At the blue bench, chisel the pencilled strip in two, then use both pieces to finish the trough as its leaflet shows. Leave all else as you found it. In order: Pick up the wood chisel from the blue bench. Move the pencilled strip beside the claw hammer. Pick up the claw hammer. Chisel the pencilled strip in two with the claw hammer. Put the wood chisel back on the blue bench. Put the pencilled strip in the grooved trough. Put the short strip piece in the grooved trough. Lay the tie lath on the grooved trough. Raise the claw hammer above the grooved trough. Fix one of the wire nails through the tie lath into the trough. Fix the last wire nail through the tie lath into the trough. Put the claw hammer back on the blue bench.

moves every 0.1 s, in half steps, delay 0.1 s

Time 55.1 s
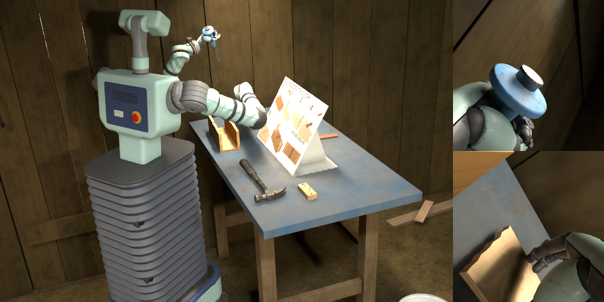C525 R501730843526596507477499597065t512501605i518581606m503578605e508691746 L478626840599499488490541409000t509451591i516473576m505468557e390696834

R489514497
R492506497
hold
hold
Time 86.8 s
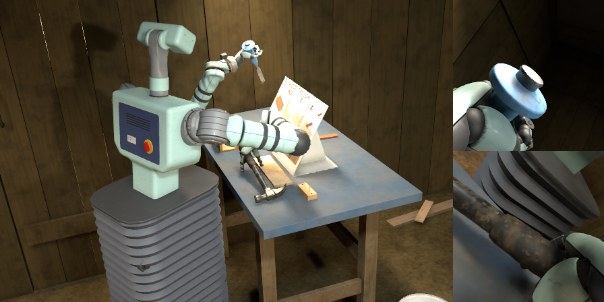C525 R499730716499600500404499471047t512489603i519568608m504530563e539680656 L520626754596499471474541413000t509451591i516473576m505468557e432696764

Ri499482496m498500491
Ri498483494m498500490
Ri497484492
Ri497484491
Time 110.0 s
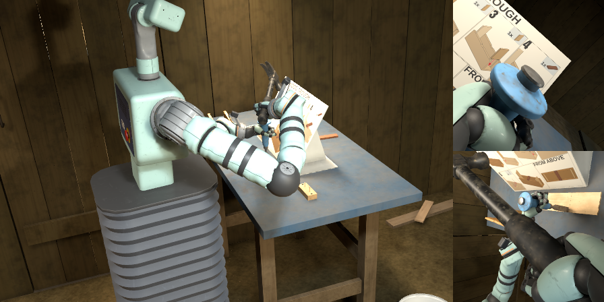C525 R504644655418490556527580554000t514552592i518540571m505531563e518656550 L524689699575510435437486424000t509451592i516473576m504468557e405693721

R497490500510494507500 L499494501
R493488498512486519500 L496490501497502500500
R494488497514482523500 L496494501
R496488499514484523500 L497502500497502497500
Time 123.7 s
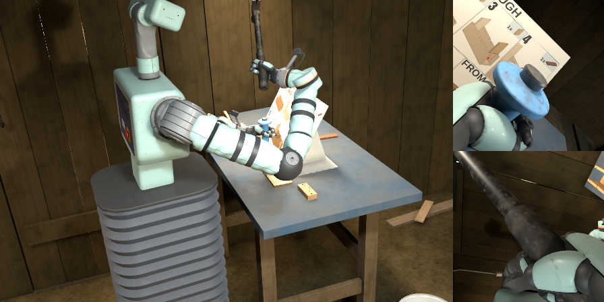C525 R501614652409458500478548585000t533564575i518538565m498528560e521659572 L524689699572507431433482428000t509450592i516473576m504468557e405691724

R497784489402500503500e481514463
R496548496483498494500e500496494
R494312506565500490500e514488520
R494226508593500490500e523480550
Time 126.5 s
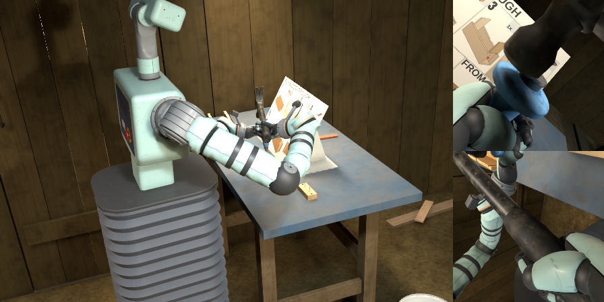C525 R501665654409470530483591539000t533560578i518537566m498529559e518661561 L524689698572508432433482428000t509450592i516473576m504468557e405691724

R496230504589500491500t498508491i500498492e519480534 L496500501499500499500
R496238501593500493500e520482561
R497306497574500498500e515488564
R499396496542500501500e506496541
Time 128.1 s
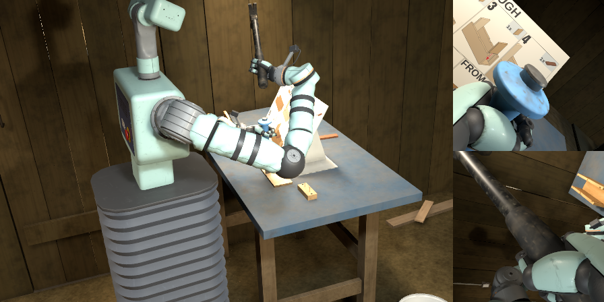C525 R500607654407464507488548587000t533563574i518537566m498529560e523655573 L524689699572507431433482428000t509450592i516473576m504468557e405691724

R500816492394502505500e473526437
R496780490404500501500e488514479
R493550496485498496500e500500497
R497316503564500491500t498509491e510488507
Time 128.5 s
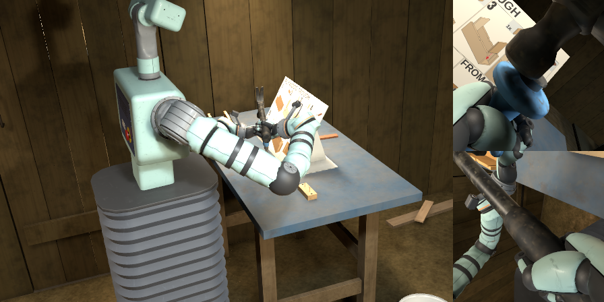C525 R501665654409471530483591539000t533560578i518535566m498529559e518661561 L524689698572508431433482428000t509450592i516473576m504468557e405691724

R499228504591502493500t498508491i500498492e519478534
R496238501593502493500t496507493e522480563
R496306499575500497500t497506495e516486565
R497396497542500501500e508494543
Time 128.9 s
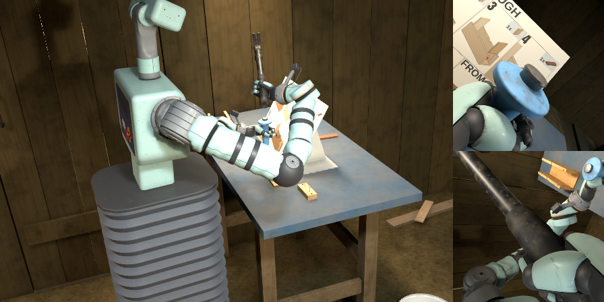C525 R501619654407465513488560579000t534563574i518536565m498528559e522657568 L524689699572507431433482428000t509450592i516473576m504468557e405691724

R500574497480502503500e486520474
R500744497421502504500e470534426
R500816492392500507500e474526439
R497782489404500501500e489512480
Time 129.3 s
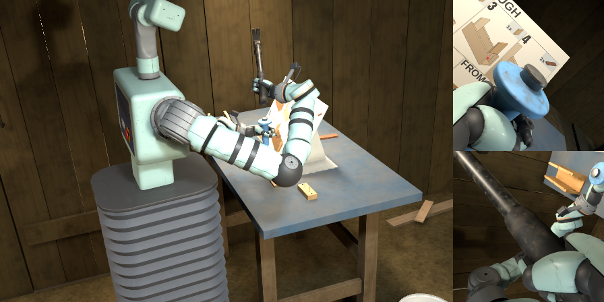C525 R501633655408465518487570570000t534562575i518535565m498528560e520659564 L524689699572507431433482428000t509450592i516473576m504468557e405691724

R494550494483500494500e500498497
R496314504564500491500t498509491e510488510
R497226506592500491500t498508491i500498492e521480536
R496238501593500493500t496507493e522480563
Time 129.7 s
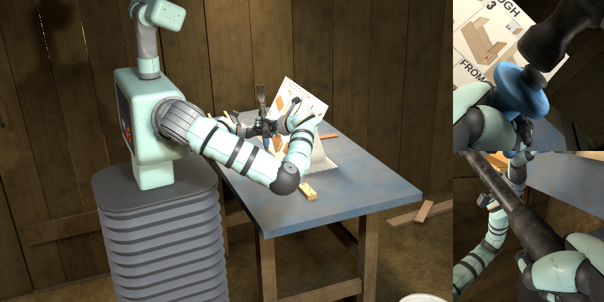C525 R501648654409467524485582555000t535563575i519536565m499528560e519660562 L525689698572508431433482428000t509450592i516473576m504468557e405691724

R494306497574500498500t497506494e516486565
R497396497542500501500e506496541
R500576497480502503500e486522474
R500744497421502504500e471534425
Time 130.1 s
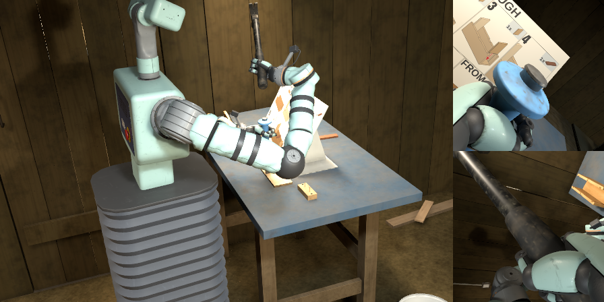C525 R500607654407464507488547587000t534563574i518535565m498528560e523655572 L524689699572507431433482428000t509450592i516473576m504468557e405691724

R500816492394500505500e474526439
R499780490404500501500e489512480
R496548496485500496500e500498497
R494332503558500491500t497510490e508488506
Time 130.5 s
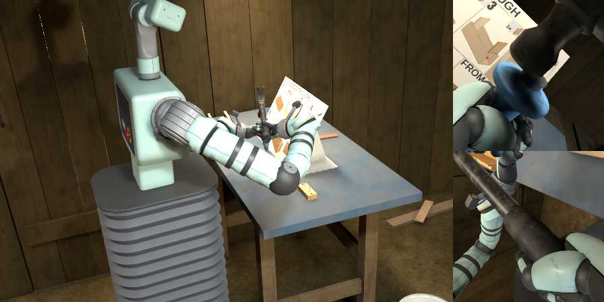C525 R501666654409471530483591539000t534560576i518533565m498529559e518661561 L525689698572508431433482428000t509450592i516473576m504468557e405691724

R496334501554500492500t498508490i500498492e510486510
R494428497t496507493e503498506
Re499506501
R500494497506500500500
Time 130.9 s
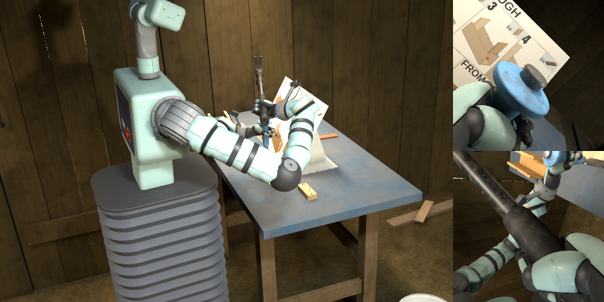C525 R500641654408467521487578561000t534563573i518534564m498528560e520659562 L524689699572507431433482428000t509450592i516473576m504468557e405691724

R501482499513502499500
R497420500535504496500
R496354499559506495500
R496324496571508495500
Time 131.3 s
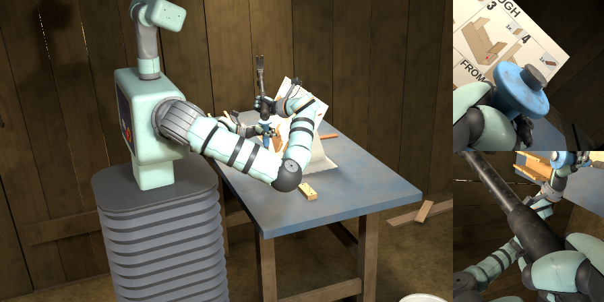C525 R501634654408465520487573568000t534563573i519534565m498528560e520659563 L525690698572508431433482428000t509450592i516473576m504468557e405691724

R497358494559508495500
R499540496496504499500
R499730496428502503500
R499818493394502505500
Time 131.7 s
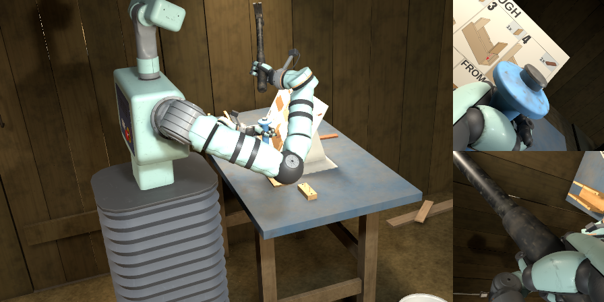C525 R501616653408465515493553584000t533562574i518533564m498529559e521659566 L524689699572507431433482428000t509450592i516473576m504468557e405691724

R497782491402500503500
R496552496482498495500
R496316504564500491500t497509491e508490511
R496230504592500491500i500498492e516488537
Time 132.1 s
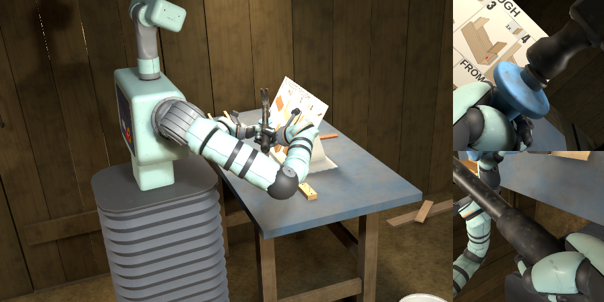C525 R501662653410472532489588546000t533563574i518533564m498528560e517662558 L525690698572508431433482428000t509450592i516473576m504468557e405691724

R494240500595500492500t496507493e520488564
R494310497572500497500e516492568
R500398497542500501500e506500544
R501578499480502503500e485520473
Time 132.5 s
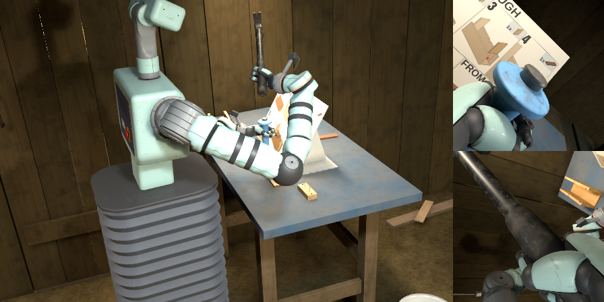C525 R500610653407464513493549587000t534563573i518534564m498528560e522657568 L524689699572507431433482428000t509450592i516473576m504468557e405691724

R500744497421502504500e471528422
R499818493392500507500e476518435
R497780491404500501500e490506479
R496550496483500494500e499496496
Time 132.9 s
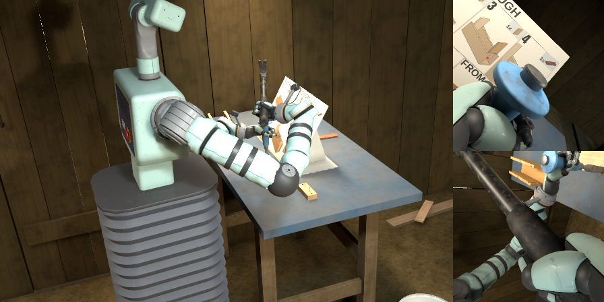C525 R501652653410469529489582556000t534563573i519533564m498528560e518662558 L524690698572508431433482428000t509450592i516473576m504468557e405691724

R494314503564500491500t497509491e507490510
R496228504593500490500e518486538
R496242501595500492500t496507494e522490565
R496308499572500497500e519492568
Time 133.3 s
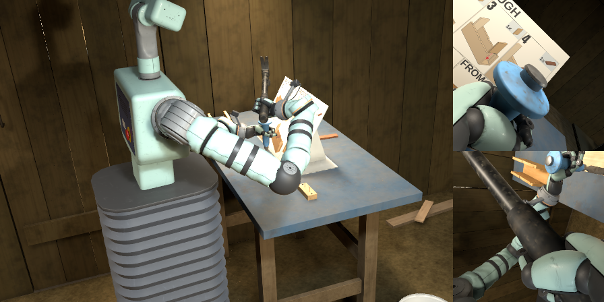C525 R501632653408467523492570571000t534564572i519534564m498528560e519659561 L524689698572508431433482428000t509450592i516473576m504468557e405691724

R500396497542500501500t497506494e508498543
R501578499480502503500e485520473
R500744497421502504500e469528422
R497816491394500505500e474520436
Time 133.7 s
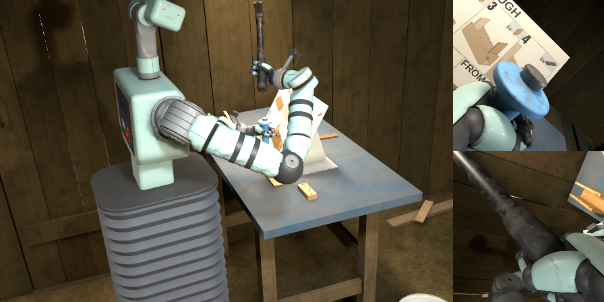C525 R501616653408464515494553585000t533562574i518533564m498529559e521659566 L524689699572507431433482428000t509450592i516473576m504468557e405691724

R496780490404500501500e490506479
R496550496483500494500e500496497
R497314503562500490500t497508492e510490510
R496228504592500491500i500498492e519486540
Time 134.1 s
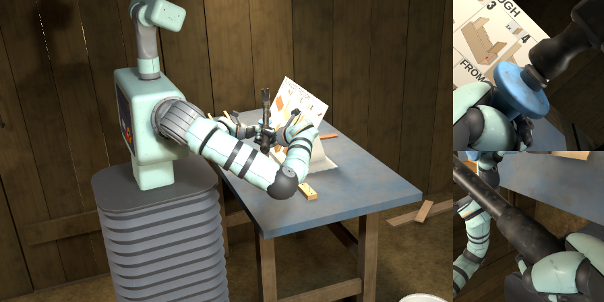C525 R501662653410472533489588546000t533563573i518533564m498528559e517662557 L525690698572508431433482428000t509450592i516473576m504468557e405691724

R496242501596500493500e522490565
R496310499574500495500e516492568
R499398499542500501500e508498545
R501576499480502503500e485520473
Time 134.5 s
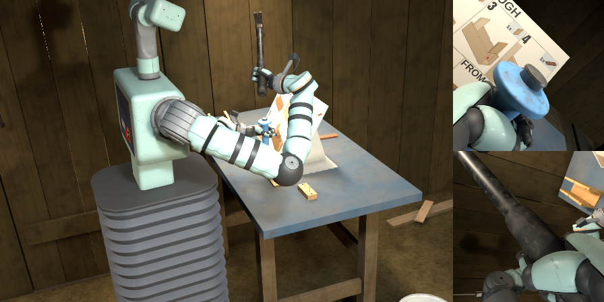C525 R500611653407465513494549587000t533563572i518533564m498528559e522657568 L524689698572507431433482428000t509450592i516473576m504468557e405691724

R500744497421502504500e470528423
R499816493392500507500e474518436
R497780491404500501500e490506479
R496550496483500494500e501496496
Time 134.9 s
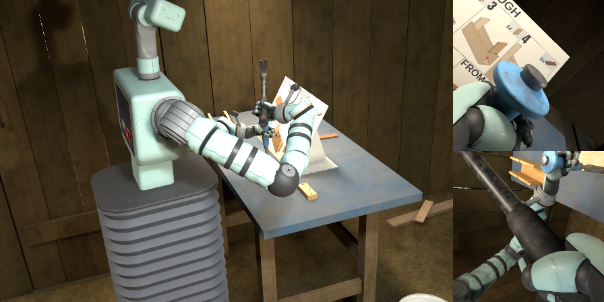C525 R501652653410469530490583555000t533563573i519533564m498528560e517662558 L524689698572508431433482428000t509450592i516473576m504468557e405691724

R497314503564500491500e508490509
R496228504593500490500t498506494m499502492e518486538
R494242500595500492500e522488565
R494310497572500497500t497506495e516494568
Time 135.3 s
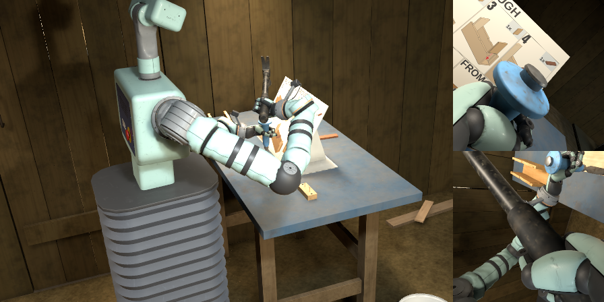C525 R501632653409467523492570571000t533563572i519533564m498528560e519659561 L524689699572508431433482428000t509450592i516473576m504468557e405691724

R499398499542500501500t497506495e508498545
R501578499480502503500e485518473
R500744497421502504500i500498491e470528423
R499816493394500505500e474518436
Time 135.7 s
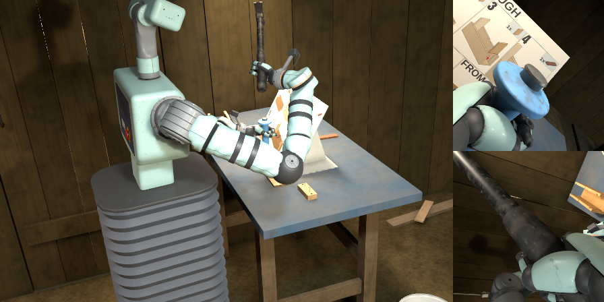C525 R500616653408464516494553585000t533562574i518533564m498528559e521659566 L524689699572507431433482428000t509450592i516473576m504468557e405691724

R497782491404498501500e490506479
R496550496483500494500e500496497
R496332501557502490500e507490504
R493334501555500491500t498506495e510490513
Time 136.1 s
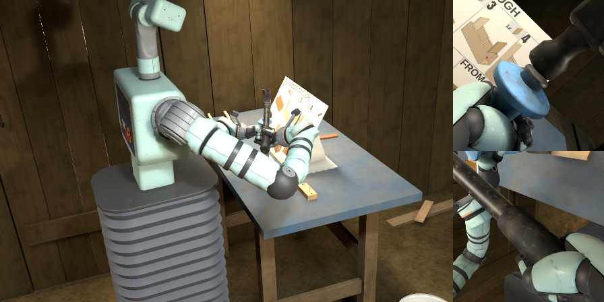C525 R501662653410472533489588546000t533563573i518533563m498528559e517662558 L525690698572508431433482428000t509450592i516473576m504468557e405691724

R494432497528498495500e504500510
Re499506504
R501496499506500500500i500498491
hold
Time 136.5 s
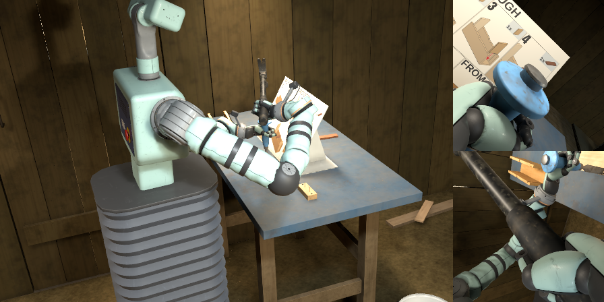C525 R500642653409469526492577564000t534563574i519533564m498528559e518660559 L524689698572507431433482428000t509450592i516473576m504468557e405691724

L497492500
L497484500
L507484502499502501500
L515492504499504501500e522486526
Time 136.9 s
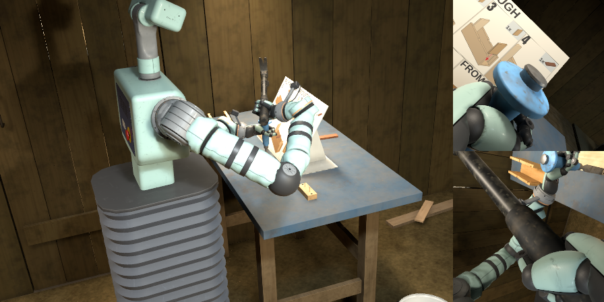C525 R501641653409468526491576564000t534563574i519533564m498528560e518660559 L525688699572507431433482428000t509450592i516473576m504468557e405691724

L518498505e524486524
L514500503500502503500e520490517
L507498502
L500496500
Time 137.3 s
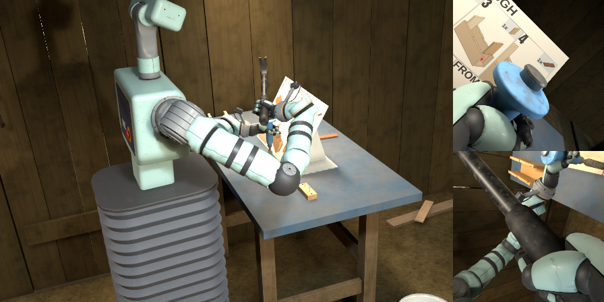C525 R501641653409468526491576564000t534563574i519533564m498528560e518660559 L528688700571508430432480429000t509450592i516473576m504468557e410689729

hold
R496494499507500496500
hold
hold
